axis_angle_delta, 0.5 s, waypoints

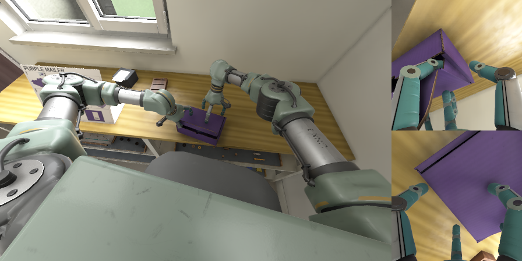R 550 54 87, -20 3 -98, -35 93 10, 117, tips 0 -64 147, 57 35 146, -59 33 147. L 482 207 90, 42 -8 -91, 14 99 -3, 63, tips 0 34 147, 27 -10 142, -32 -45 143. Base. Head 15 59. Camera 92 20 666, 49 13 -86, 26 -97 0

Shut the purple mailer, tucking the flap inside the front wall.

right position: 0.1 -0.1 -0.2; rotation: -0.52 -0.85 0.04 0.8; gripper: 11.9; thumb: 0.0 -0.3 0.0; index: 0.2 -0.2 0.1; middle: 0.1 0.1 0.0
left position: -0.5 1.0 0.3; rotation: 0.52 0.74 -0.42 1.2; gripper: 5.6; thumb: 0.0 -0.1 0.0; index: 1.3 1.5 0.0; middle: 0.2 2.7 0.4
base: 0.0 0.0 0.0
head: -0.1 0.0
